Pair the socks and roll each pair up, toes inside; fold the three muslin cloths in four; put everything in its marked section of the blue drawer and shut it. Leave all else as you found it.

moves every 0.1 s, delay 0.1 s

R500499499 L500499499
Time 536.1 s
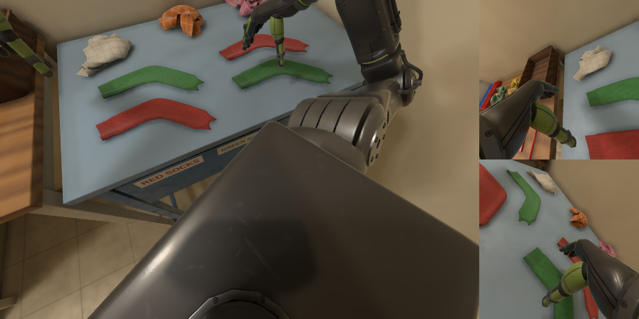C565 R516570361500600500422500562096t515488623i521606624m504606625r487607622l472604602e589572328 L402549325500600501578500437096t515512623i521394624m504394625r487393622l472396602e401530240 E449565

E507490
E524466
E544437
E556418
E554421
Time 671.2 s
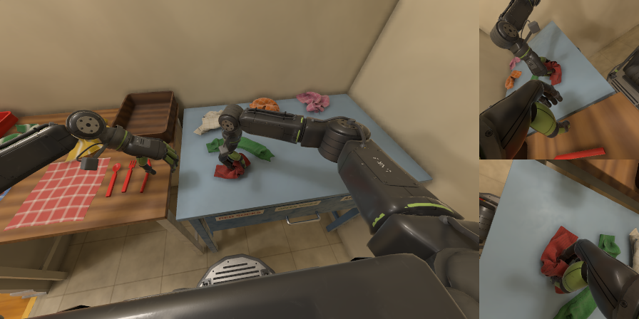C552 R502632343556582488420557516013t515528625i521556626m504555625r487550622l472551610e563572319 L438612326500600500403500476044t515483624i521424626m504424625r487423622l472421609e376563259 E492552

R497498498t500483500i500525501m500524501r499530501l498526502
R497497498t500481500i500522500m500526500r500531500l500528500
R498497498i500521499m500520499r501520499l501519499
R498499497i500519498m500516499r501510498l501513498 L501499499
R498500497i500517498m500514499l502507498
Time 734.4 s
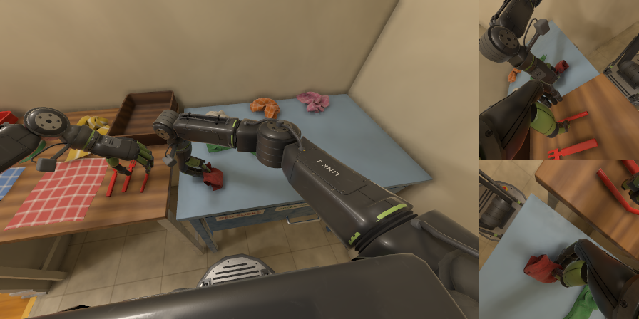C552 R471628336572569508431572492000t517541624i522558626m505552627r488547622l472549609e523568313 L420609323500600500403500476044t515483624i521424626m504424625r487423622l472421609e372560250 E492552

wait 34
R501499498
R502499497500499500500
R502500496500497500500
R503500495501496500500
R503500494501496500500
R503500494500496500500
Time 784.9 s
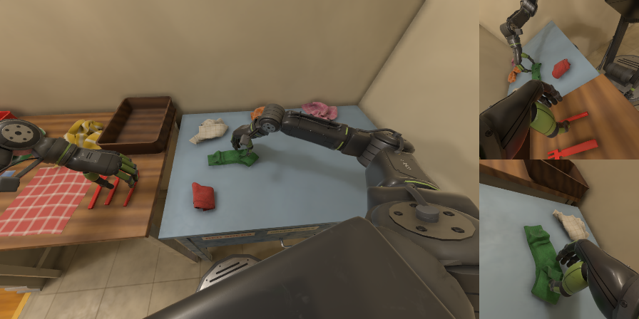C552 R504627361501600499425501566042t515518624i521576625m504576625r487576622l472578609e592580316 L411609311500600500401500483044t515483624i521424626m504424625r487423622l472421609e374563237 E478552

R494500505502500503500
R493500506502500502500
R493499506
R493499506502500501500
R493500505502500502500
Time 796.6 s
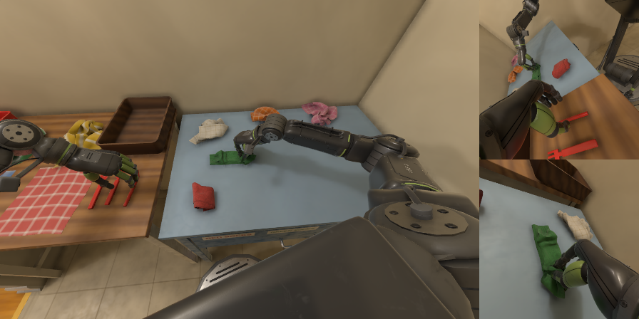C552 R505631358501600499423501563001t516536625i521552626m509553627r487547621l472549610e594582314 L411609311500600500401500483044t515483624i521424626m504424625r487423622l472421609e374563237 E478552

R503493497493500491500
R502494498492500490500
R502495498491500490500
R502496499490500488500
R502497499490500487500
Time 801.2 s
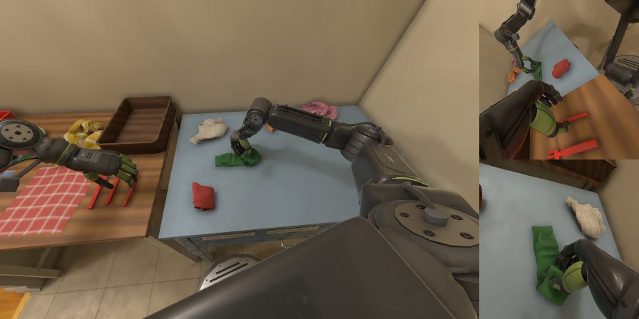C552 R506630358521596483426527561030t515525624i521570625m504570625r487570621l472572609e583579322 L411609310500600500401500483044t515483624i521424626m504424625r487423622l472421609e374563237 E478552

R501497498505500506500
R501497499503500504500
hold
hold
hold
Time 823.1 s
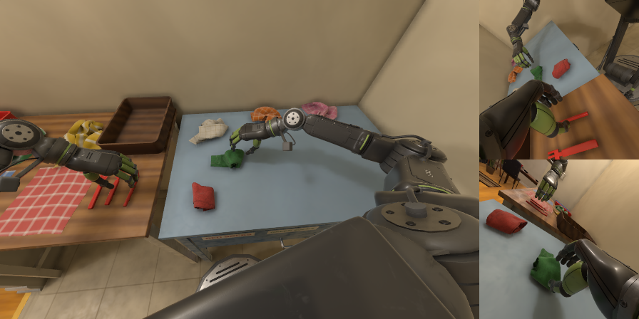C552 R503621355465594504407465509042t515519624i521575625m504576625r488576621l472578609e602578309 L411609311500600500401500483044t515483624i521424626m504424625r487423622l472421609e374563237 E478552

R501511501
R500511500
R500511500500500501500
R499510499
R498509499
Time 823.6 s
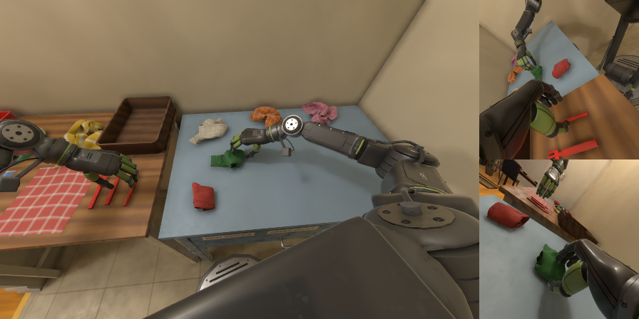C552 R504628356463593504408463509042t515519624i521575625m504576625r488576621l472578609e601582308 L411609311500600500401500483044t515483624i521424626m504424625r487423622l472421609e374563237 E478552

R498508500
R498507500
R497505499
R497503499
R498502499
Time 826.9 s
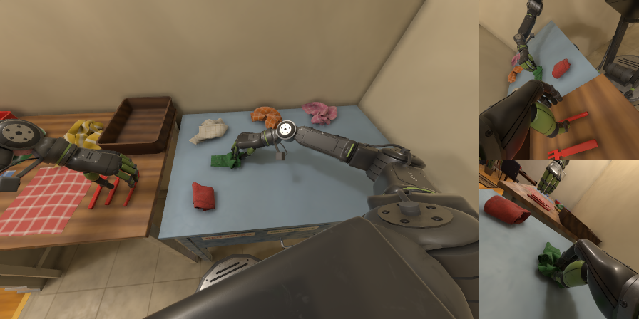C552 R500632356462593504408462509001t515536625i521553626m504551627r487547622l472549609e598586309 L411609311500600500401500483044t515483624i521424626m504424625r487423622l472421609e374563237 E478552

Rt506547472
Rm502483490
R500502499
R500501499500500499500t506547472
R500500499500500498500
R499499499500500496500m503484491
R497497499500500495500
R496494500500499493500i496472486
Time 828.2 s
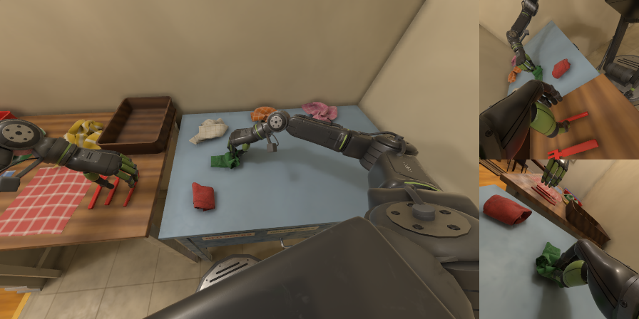C552 R497628356484599501402484508000t516536625i522552626m503550627r487547622l472549609e591578318 L411609311500600500401500483044t515483624i521424626m504424625r487423622l472421609e374563237 E478552

R490491498499498485500
R490491498499498484500
R489493498499498484500t506548472
R489494498500498484500
R488495498500499485500
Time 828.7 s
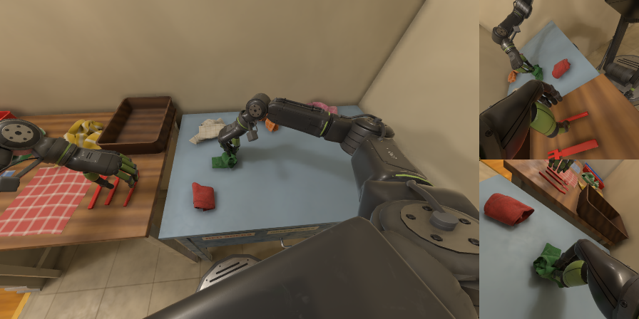C552 R493624356510599499401510505000t516537625i522552626m503549627r487547622l472549609e580575325 L411609310500600500401500483044t515483624i521424626m504424625r487423622l472421609e374563237 E478552

R488496498500499485500
R488497498500498485500
R487497498500498486500
R487498498500498486500
R488499498500498486500
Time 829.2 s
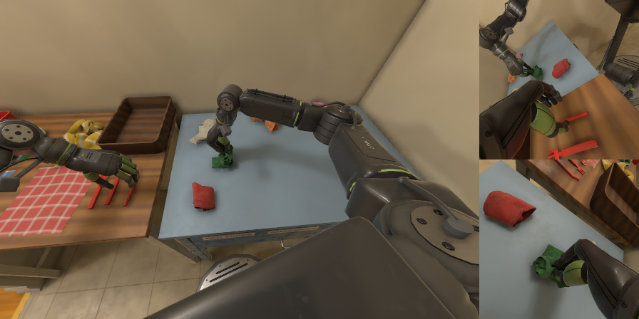C552 R487623355537593500407537503000t516537625i522552626m503549626r487547622l472549609e561570331 L411609310500600500401500483044t515483624i521424626m504424625r487423622l472421609e375563237 E478552

R489500498500498487500
R489501498500498489500
R490503497500498490500
R490504497500497491500
R491506498501497492500
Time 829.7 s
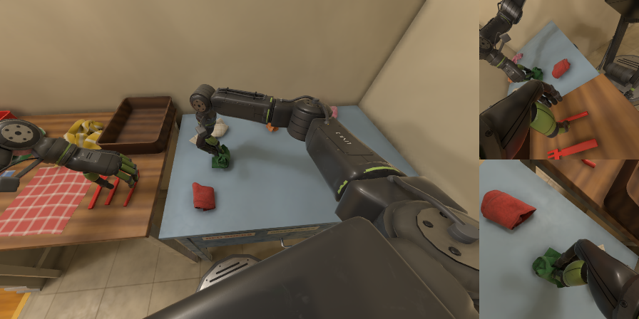C552 R481623354558581501419558499000t516537625i522552626m503549626r487547622l472549609e543567332 L412609310500600500401500484044t515483624i521424626m504424625r487423622l472421609e375563237 E478552

R491507498501498493500
R492506498500498493500
R493505498500498494500
R494505498501498495500
R496504498501498496500
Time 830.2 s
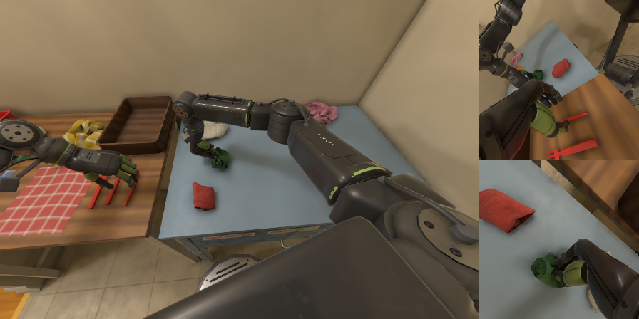C552 R477626354569573504428569496000t516537625i522552626m503549626r487547622l472549609e530567330 L412609310500600500401500483044t515483624i521424626m504424625r487423622l472421609e375563237 E478552

R498502498500499498500
R499501498500499499500
R500501499500500499500
hold
R501499499
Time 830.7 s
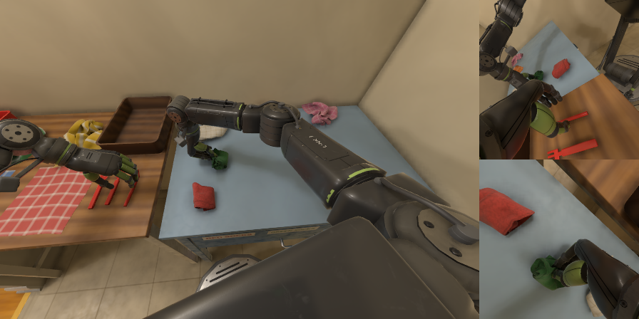C552 R475628353572569505431572495000t516537625i522552626m503549626r487547622l472549609e525568328 L412609310500600500401500483044t515483624i521424626m504424625r487423622l472421609e375563237 E478552

hold
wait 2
R502499500
R503499500
hold
hold
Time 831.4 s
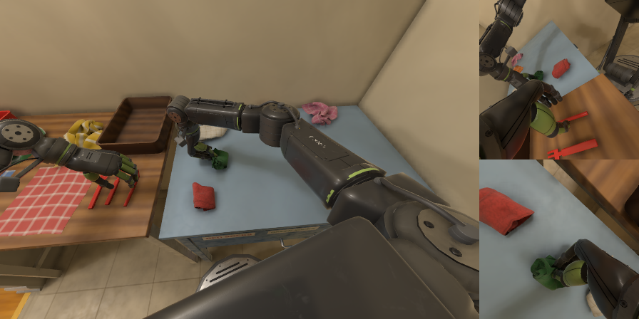C552 R475628353572569505431572495000t516537625i522552626m503549626r487547622l472549609e526568328 L412609310500600500401500483044t515483624i521424626m504424625r487423622l472421609e375563237 E478552

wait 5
R500499499
R499499499500499500500
R497500498
R495500498
R493501497500499500500
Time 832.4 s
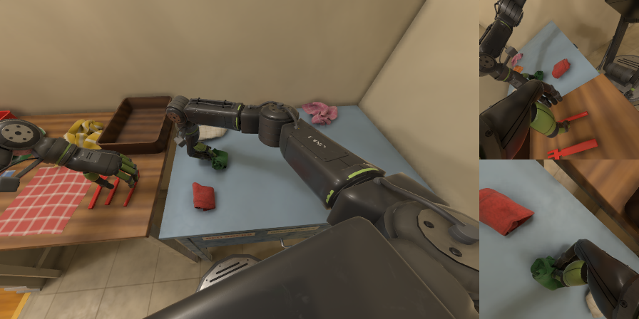C552 R474628353572569506431572495000t516537625i522552626m503549626r487547622l472549609e524568328 L412609310500600500401500483044t515483624i521424626m504424625r487423622l472421609e375563237 E478552

R493501497
R494501497500499499500
R494501497
R496500498
R498499499
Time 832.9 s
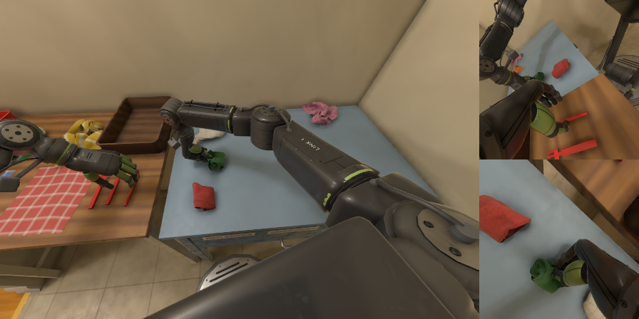C552 R470629352573568507432573493000t516537625i522552626m503549626r487547622l472549609e520568326 L412609310500600500401500483044t515483624i521424626m504424625r487423622l472421609e375563237 E478552

R500499499
hold
hold
R501499499500500503500t505542477i496476488m502489493r500503500l499502500
R500500499500500507500t501519491i498495497m501505498r500508500l498509501
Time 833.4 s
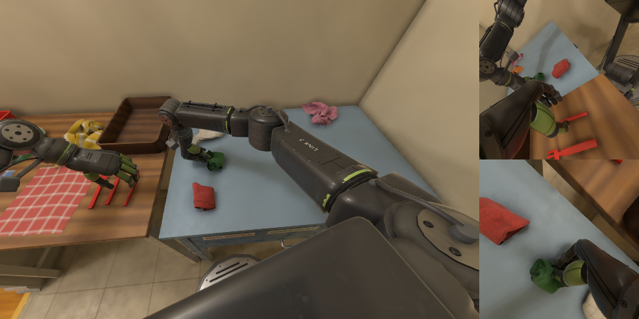C552 R469629352572569507432573494000t516537625i522552626m503549626r487547622l472549609e519568325 L412609310500600500401500483044t515483624i521424626m504424625r487423622l472421609e375563237 E478552

R500500500499500509500t499491499i499517501m500517500r498527502l498523501
R500499500499500509500t498480499i499518499m498528501r499529501l501527500e514500505
R500499499499500509500t499475500i499522498m499523499r501520499
R500498499499500508500t500483500i500513498m500512498l502509499
R500498499499500508500t500495500i500506499m500501498r501501499
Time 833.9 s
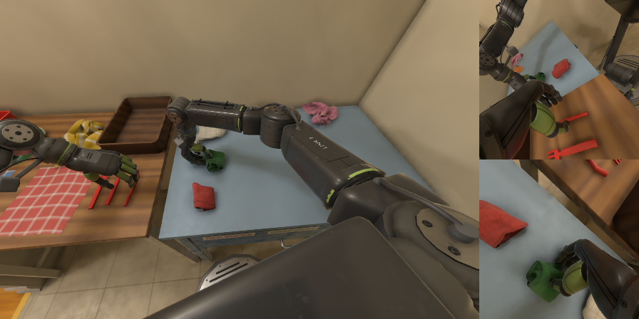C552 R468630352561579506421561492042t515519624i521574625m504577626r487577622l472577610e526569328 L412609310500600500401500484044t515483624i521424626m504424625r487423622l472421609e375563237 E478552

R499498499499500509500
R499499499499500509500
R500499499499500509500t500501500
R500498499500500509500
R500498499500500508500
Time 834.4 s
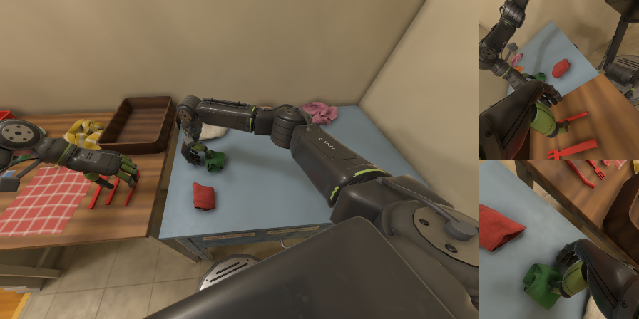C552 R466630352547588505412547491045t515517624i521577625m504576625r488577622l472578610e534571330 L412609310500600500401500483044t515483624i521424626m504424625r487423622l472421609e375563237 E478552

R499498499499500508500
R499497499499500508500
R500498500499500505500
hold
hold
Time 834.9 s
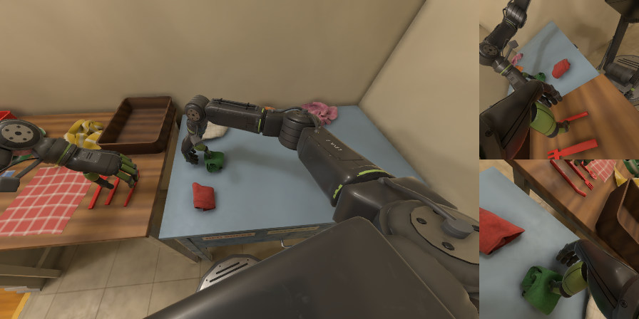C552 R465630352536593504407536491045t515517624i521577625m504576625r488577622l472578610e540574330 L411609310500600500401500483044t515483624i521424626m504424625r487423622l472421609e375563237 E478552

hold
R502497499500501502500
R502495499500501503500
R503492500500502504500
R504489499500503506500
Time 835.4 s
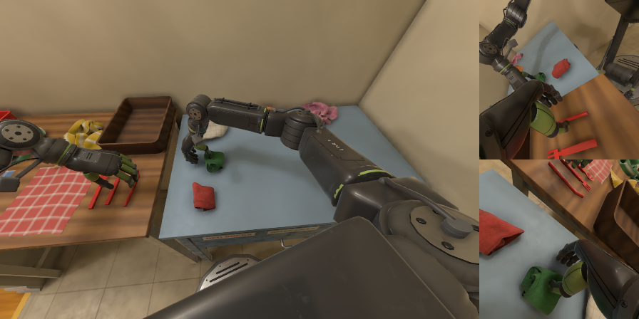C552 R465629351533594503406534492045t515517624i521577625m504576625r488577622l472578610e542574330 L412609310500600500401500483044t515483624i521424626m504424625r487423622l472421609e375563237 E478552

R507486499500504508500
R509485499500505509500
R513485499500507509500e527498501
R516486499500508509500
R519487499500508509500
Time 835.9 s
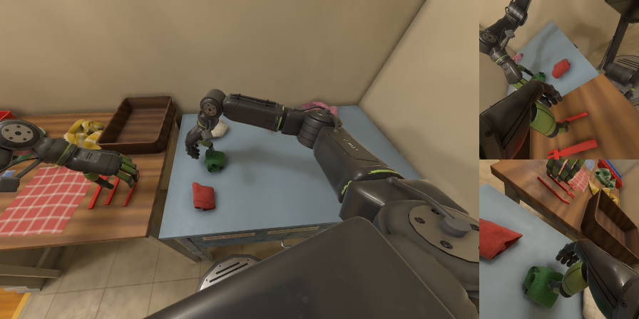C552 R469622351519598501402519502045t515517624i521577625m504576625r488577622l472578610e553574331 L412609310500600500401500484044t515483624i521424626m504424625r487423622l472421609e375562237 E478552

R521489498501509508500
R522490498501510507500
R523490498501510507500
R523491498501509507500
R522491498501509507500
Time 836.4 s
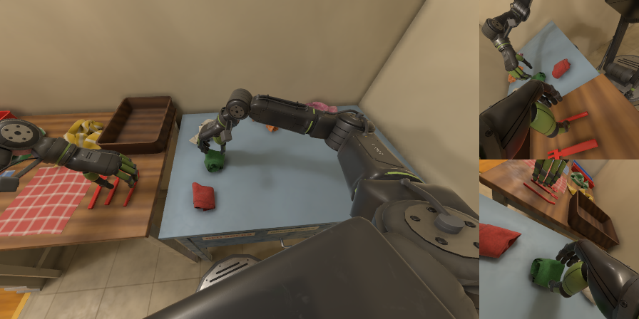C552 R479616351504600501402504519045t515517624i521577625m504576625r488577622l472578610e572574328 L411609310500600500401500483044t515483624i521424626m504424625r487423622l472421609e374563237 E478552

R521491498500509506500
R519492498500508505500
R515494498501506505500
R512495498501505504500
R509496499500504502500
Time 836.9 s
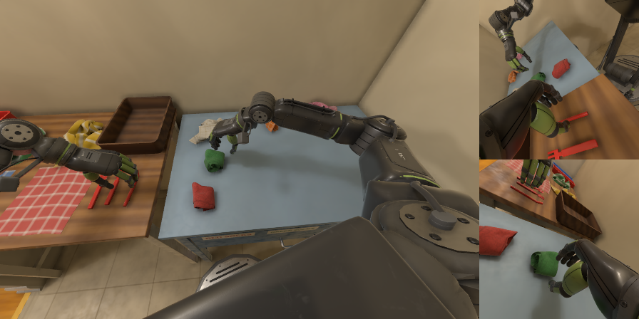C552 R489612350493600503406492534045t515517624i521577625m504576625r488577622l472578610e588574322 L411609310500600500401500483044t515483624i521424626m504424625r487423622l472421609e374563237 E478552

R506497500500502501500
hold
R501499499
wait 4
R500499499
hold
R500499499
hold
hold
B501496496
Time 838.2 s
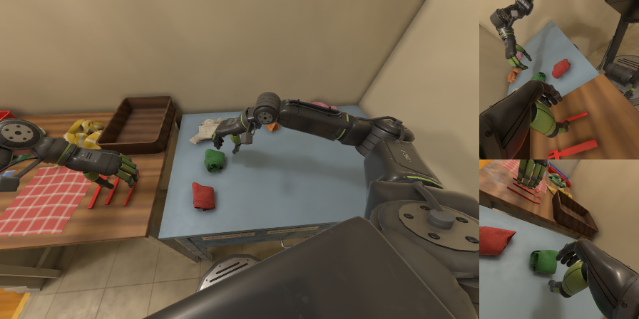C552 R490612350492600503407492535045t515517624i521577625m504576625r488577622l472578610e589573321 L411609311500600500401500483044t515483624i521424626m504424625r487423622l472421609e374563237 E478552

B503486483
B506472465
B508459450
B509451440
B510447436
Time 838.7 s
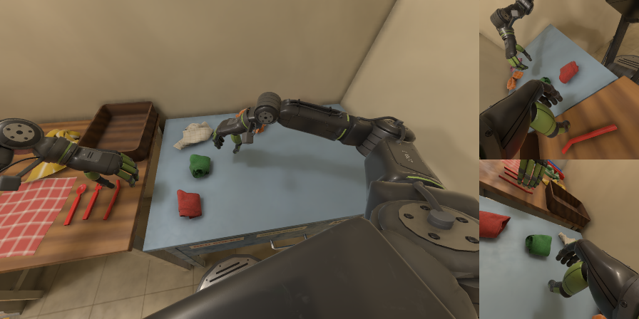C552 R491611351493600503407492535045t515517624i521577625m504576625r488577622l472578610e592573322 L413609312501600500401501483044t515483624i521424626m504424625r487424622l472421609e377563239 E478552

B509449438
B508456446
R497497495501500500500 B506467459
R496498496 B504480475
hold
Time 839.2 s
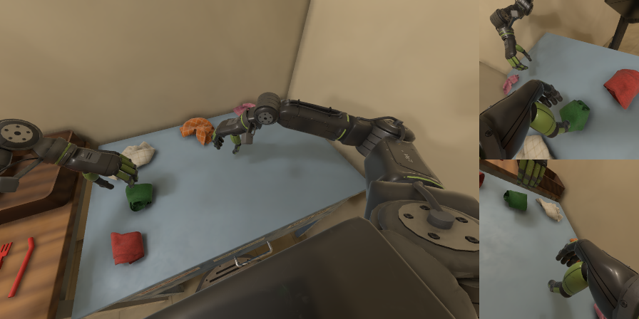C553 R489612349491600503407491535044t515517624i521577625m504576625r488577622l472578610e588573320 L411609310499600499401499484044t515483624i521424626m504424625r487423622l472421609e373562236 E478552

hold
R497498498
hold
hold
hold
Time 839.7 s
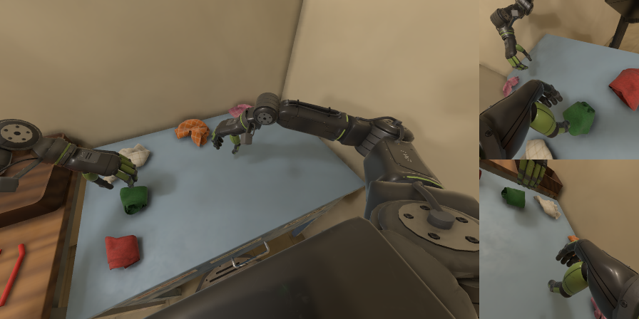C552 R490611350492600503407491535044t515517624i521577625m504576625r488577622l472578610e590573321 L412609311500600500401500483044t515483624i521424626m504424625r487423622l472421609e375563238 E478552

hold
hold
hold
hold
E504500
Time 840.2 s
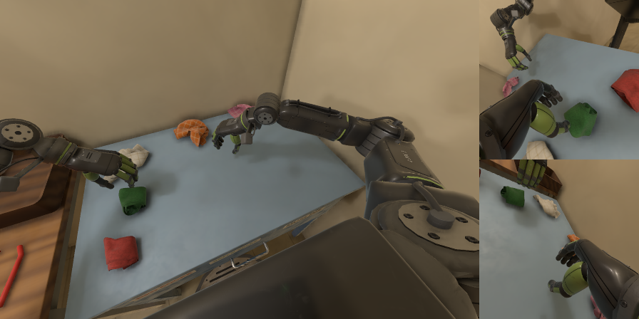C552 R490612350492600503407491535044t515517624i521577625m504576625r488577622l472578610e589573321 L411609311500600500401500483044t515483624i521424626m504424625r487423622l472421609e374563237 E478552

E516500
E528500
E529500
hold
hold
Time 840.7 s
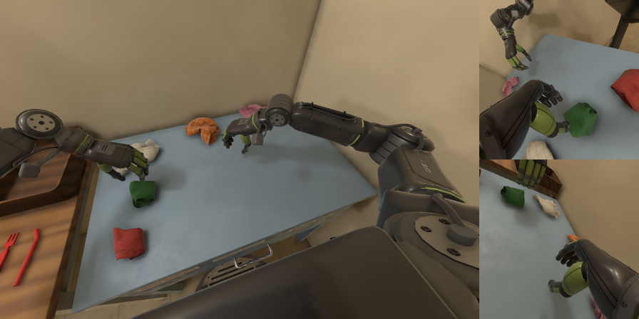C552 R501612350492600504410491543044t515517624i521577625m504576625r488577622l472578610e597573313 L419609318500600500400500492044t515483624i521424626m504424625r487423622l472421609e375563248 E483552

hold
hold
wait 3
R502499501500501500500t500504500i500496500m500496500r500496500l500497500 L503498500500499500500t500495499i500503499r500503500l500504500
R504498503500502500500 L506498502500498500500t501481496i500510498m500504499
R508497507501504500500 L509497504501496499500t500494499i500504499m500501500
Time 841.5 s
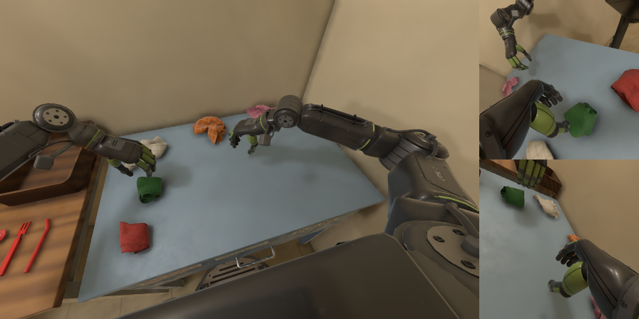C552 R505612351492600504412491547041t515519624i521575625m504574625r488575622l472577610e600573309 L422609321500600500400500494040t515480624i521426625m504424625r487425622l472423609e376563253 E485552

R511497510501506501500t500509499i500497500 L513496506501494499500t501481496i500510498m500506499
R514497513501508501500t500501500i500499500 L517496509501492499500t499508502i500497501m500501501
R517496517501510501500t500509499i500496500m500498500 L522495511501490499500
R520494521501512501500t500496501i500501501m500500501 L525494513501488498500
R522494523501514501500 L529493515502486498500t500505501
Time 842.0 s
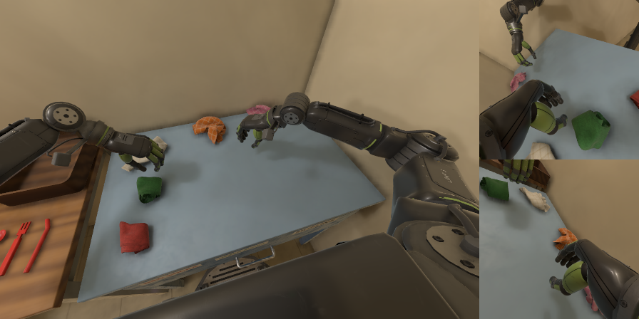C552 R511610358492599507419489557032t515525624i521571625m504572625r488573622l472576610e602572308 L430607326502600501402502482030t515474623i521430625m504428625r487426622l472425609e377563255 E485552

R524494525502515501500m500501500 L531492516502485498500e506496512
R526494527502515501500 L533492517502484498500
R526493528502515501500 L534492518502483498500
R526493528502516501500 L534492517502483497500
R526493527502516501500 L533492517503484497500
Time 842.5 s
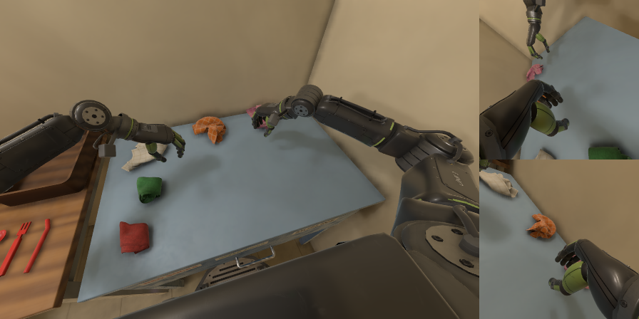C552 R524608372492599511438486577036t515521625i521572626m504572625r488573622l472576610e606571305 L447604335505600504411506455036t515479624i521428625m504427625r487426622l472425609e381562262 E485552

R526493527502516501500 L533492517503484497500
R525494527502516500500 L533492517502483498500e516491522
R525493528502516500500e497497504 L533492517502483498500
R524493526502515501500 L531492517502484497500
R523494524502514501500 L529492516502485497500
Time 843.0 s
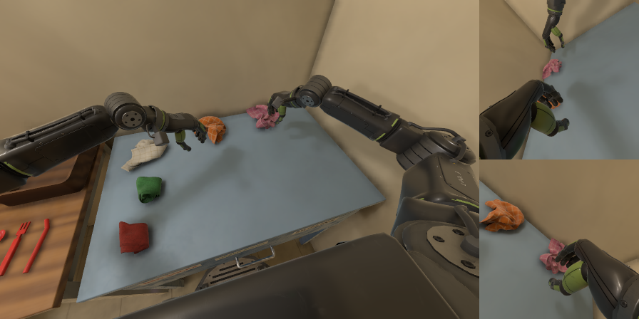C552 R538604388495598517464483592036t515521625i521573626m504572625r488573622l472576610e605570306 L465600346507599510429512431036t515479624i521428625m504427625r487426622l472425609e389558273 E485552

R520495521502512501500 L526493513502487498500
R516494518501510500500 L522494511502489498500
R513495514501509500500 L517495509501491498500
R510496511501507500500 L513496506501493499500
R507497508501505500500 L509497504501495499500
